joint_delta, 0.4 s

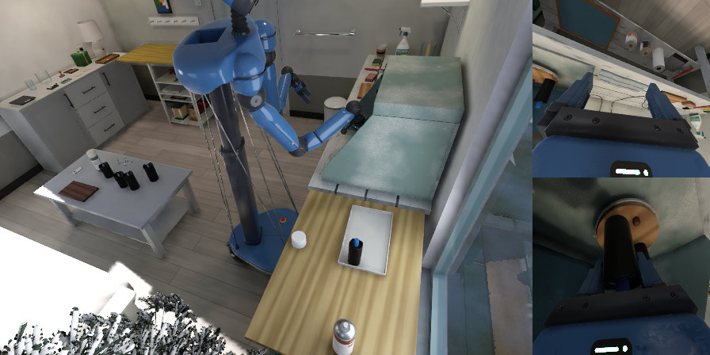R joints -27 24 94 6 -93 -10, 582 62 1061, 33 28 -90, -62 78 1, 53. L joints 76 1 120 35 -108 -61, 288 541 1050, 57 0 -82, 0 100 0, 94. Torso joints 801. Base. Camera 318 -1286 1993, -16 73 -66, 99 11 -12

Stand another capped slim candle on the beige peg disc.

R512623258489626506491 L501500501501499500500 B500500500
